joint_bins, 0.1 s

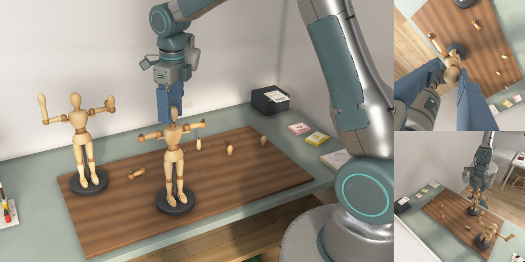R joints -33 24 98 -2 58 163, 490 289 312, 1 -2 -100, 78 -63 2, 42. Torso joints 269. Camera -488 465 844, 83 -20 -51, -23 -97 0

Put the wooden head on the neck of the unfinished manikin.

128 129 126 128 128 93 119 128
